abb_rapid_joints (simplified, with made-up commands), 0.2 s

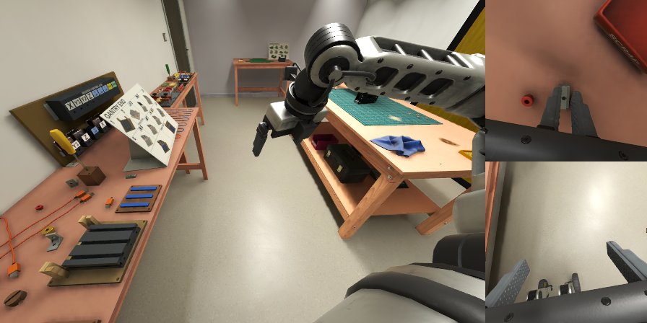R joints 112 70 -92 131 -91 88 -118, 387 -251 311, 37 0 -93, 0 -100 0, 110. L joints 150 115 -140 49 -111 81 26, 159 738 44, 0 0 -100, -98 17 0, 15. Torso joints 476. Base. Camera 118 -35 539, 70 -31 -64, -41 -91 0
T_ROB_R: MoveAbsJ [112.2,69.9,-92.2,131.3,-91.0,88.4,-118.3], v10, fine, tool0;
T_ROB_R: g_MoveTo 110.0;
T_ROB_L: MoveAbsJ [150.3,115.0,-140.3,48.9,-111.2,81.2,26.1], v10, fine, tool0;
T_ROB_L: g_MoveTo 15.0;
Set_torso [475.9];
Set_base [0.0,0.0,0.0];

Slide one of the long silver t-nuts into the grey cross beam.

T_ROB_L: MoveAbsJ [150.4,115.0,-140.4,49.0,-111.3,81.2,27.2], v10, fine, tool0;
Set_base [0.1,0.0,0.0];
